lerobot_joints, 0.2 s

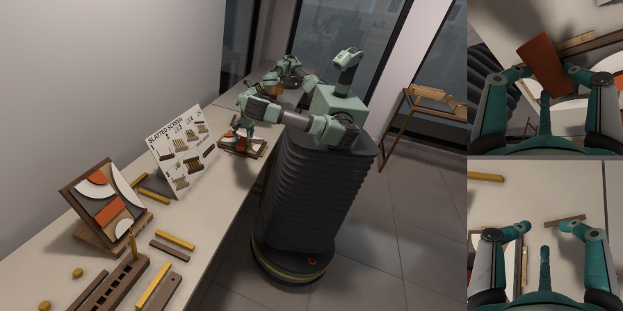R joints 118 70 -122 140 -157 95 5, 457 -361 169, 60 -20 -77, -65 -69 -32, 52, tips 0 -34 147, 29 17 146, -30 17 147. L joints 100 1 -107 93 131 -90 -76, 418 -65 89, -9 4 -100, 98 -18 -9, 54, tips 0 40 147, 26 -16 146, -29 -17 146. Torso joints 323. Base. Camera 494 1145 827, -2 -82 -57, -99 -5 11
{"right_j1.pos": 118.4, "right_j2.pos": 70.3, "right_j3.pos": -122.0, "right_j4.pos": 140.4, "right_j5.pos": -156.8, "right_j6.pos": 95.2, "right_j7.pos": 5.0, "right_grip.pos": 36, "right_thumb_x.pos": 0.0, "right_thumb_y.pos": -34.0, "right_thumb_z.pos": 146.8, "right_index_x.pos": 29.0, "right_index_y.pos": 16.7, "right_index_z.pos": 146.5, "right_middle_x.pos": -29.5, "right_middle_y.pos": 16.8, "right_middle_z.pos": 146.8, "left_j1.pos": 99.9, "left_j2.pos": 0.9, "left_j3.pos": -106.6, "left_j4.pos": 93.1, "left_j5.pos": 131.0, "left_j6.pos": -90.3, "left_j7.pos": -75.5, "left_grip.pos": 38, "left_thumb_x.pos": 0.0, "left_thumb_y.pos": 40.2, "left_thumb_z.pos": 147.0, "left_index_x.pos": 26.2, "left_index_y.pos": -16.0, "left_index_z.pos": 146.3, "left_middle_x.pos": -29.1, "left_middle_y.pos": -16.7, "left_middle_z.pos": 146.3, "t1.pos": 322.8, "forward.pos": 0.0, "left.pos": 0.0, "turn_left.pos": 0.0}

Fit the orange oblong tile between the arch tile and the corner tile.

{"right_j1.pos": 118.5, "right_j2.pos": 70.2, "right_j3.pos": -121.9, "right_j4.pos": 140.4, "right_j5.pos": -156.7, "right_j6.pos": 95.3, "right_j7.pos": 5.0, "right_grip.pos": 36, "right_thumb_x.pos": 0.0, "right_thumb_y.pos": -34.1, "right_thumb_z.pos": 146.7, "right_index_x.pos": 28.5, "right_index_y.pos": 17.0, "right_index_z.pos": 146.4, "right_middle_x.pos": -29.4, "right_middle_y.pos": 16.6, "right_middle_z.pos": 146.8, "left_j1.pos": 98.3, "left_j2.pos": -6.0, "left_j3.pos": -105.4, "left_j4.pos": 87.4, "left_j5.pos": 131.7, "left_j6.pos": -90.9, "left_j7.pos": -80.2, "left_grip.pos": 27, "left_thumb_x.pos": 0.0, "left_thumb_y.pos": 31.9, "left_thumb_z.pos": 144.6, "left_index_x.pos": 24.2, "left_index_y.pos": -9.0, "left_index_z.pos": 145.0, "left_middle_x.pos": -28.1, "left_middle_y.pos": -12.1, "left_middle_z.pos": 145.3, "t1.pos": 322.4, "forward.pos": 0.0, "left.pos": 0.1, "turn_left.pos": 0.0}
